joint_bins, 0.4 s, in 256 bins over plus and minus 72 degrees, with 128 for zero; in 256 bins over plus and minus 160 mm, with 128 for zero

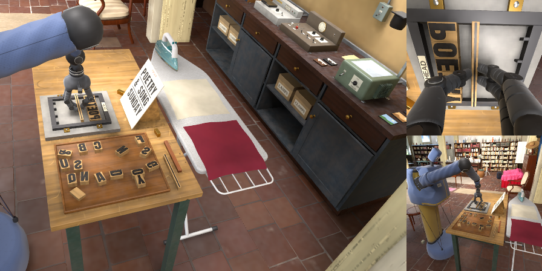R joints 113 4 -117 110 -57 12 16, 612 150 917, 0 4 -100, -100 2 0, 8, tips 0 -15 176, 15 14 178, -15 16 178. Torso joints 679. Base. Camera 506 -1172 1917, 40 65 -64, 91 -38 18

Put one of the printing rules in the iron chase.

129 125 126 126 127 130 129 0 128 128 128 128 128 128 128 128 128 128 128 128 128
